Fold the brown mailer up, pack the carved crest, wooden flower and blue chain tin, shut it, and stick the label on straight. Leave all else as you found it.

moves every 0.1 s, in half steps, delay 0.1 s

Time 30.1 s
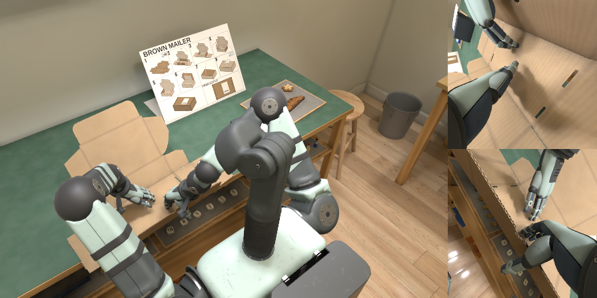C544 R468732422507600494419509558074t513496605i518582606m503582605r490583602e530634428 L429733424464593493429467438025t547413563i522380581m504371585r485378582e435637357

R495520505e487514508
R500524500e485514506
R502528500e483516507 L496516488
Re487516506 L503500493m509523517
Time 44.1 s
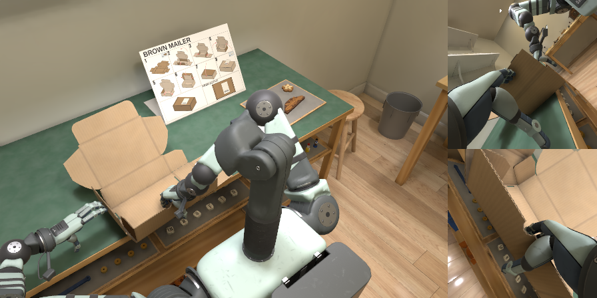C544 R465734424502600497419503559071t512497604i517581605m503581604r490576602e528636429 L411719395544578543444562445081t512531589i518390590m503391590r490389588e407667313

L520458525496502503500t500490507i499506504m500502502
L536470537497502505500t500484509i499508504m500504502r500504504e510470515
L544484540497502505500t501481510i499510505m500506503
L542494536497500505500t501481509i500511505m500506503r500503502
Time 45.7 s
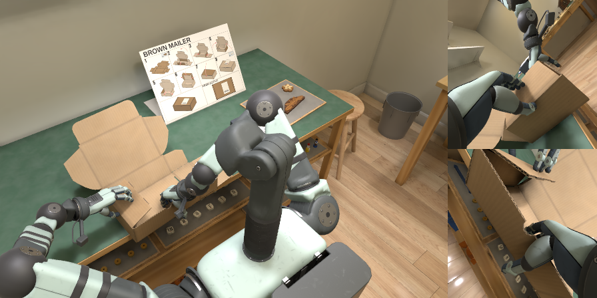C544 R465734424502600497419503559071t512497604i517581605m503581604r490576602e528636429 L428716412534588532435547440043t513480606i517426607m503423605r490412602e413651328

L505508505490500512500t500493496i500514497m500509499r500511500
L500510502491500509500t500498498i500511498r500511500
L496512499491500507500t500501499i500508499m500505500r500511500
R508522497 L496512499493500507500t500501500i500508499m500504500r500512500
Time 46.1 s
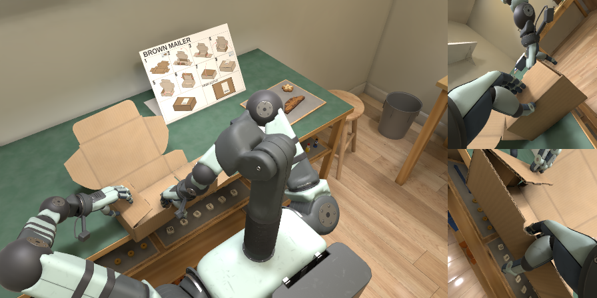C544 R465734424502600497419503559072t512497604i517581605m503581604r490576602e528636429 L428716412528592527432539437034t513478603i517431605m503432604r490426602e416646331

R509502495t500497500i501503499m500503501r500505499 L496512499t500500501i500509499m500504500
R513472492t500489497i501511496m500511498r500514498 Lt500497500i500510500r500506500
R513438494t500484494i500517493m500515496r500523494 Lt500496499i500510499m500505500
R518414495t499484493i500516493m500515494 L499510496496498503500t500497499i500508500r500504500
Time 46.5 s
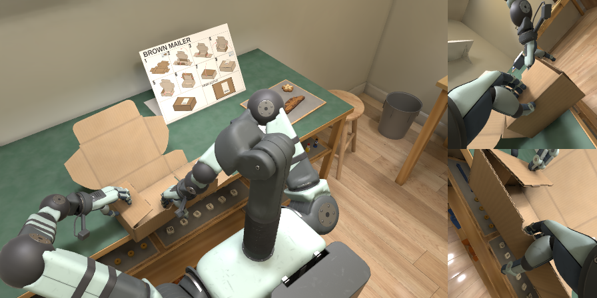C544 R466732424505600496419507558079t512494604i518584604m503586604r490580602e530635428 L428716412526593525431536437033t513478604i518433605m504434604r490438602e417645331

R523418507501492504500t499490495m500510496r500513495 Lt499500500r499500500
R530434524504484512500t500495497 Lt499500500i500508499m500504500
R536458543507474519500t501499499 Lt500499500i500509499r500499500
R535478549509470523500 Lt500496499i500510499m500504500
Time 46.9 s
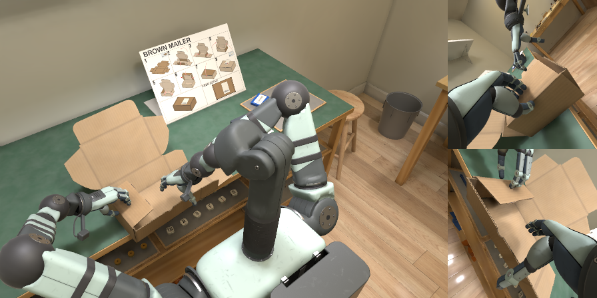C544 R470716425502600497416504554081t512478597i518600598m503600599r490600596e546628428 L427716412526593525432536436029t513476603i517434605m504437604r489439602e417645331

R523494531 Lt501495499i500509499m500504500
R507500509501494504500 L500510498t501495499i500510499m500504500
Lm500504500r500505500
Lt500498500i500507499m500503500
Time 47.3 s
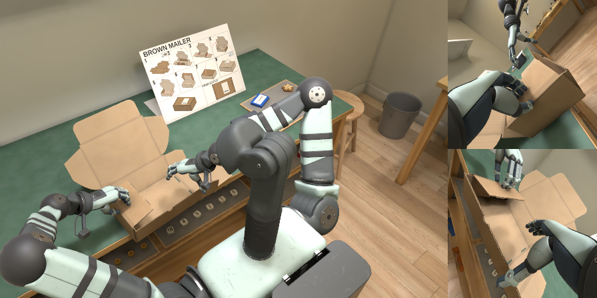C544 R475713432492600500409493542081t512479597i518600597m503601599r490601596e559631436 L428716412525594525432535436022t513473603i518438605m503439605r490439602e417645331

Lt500503501i500505499m500501500r500505500
Lt500504501
L502500500500500500500i500504500r500496500
Lr500494500
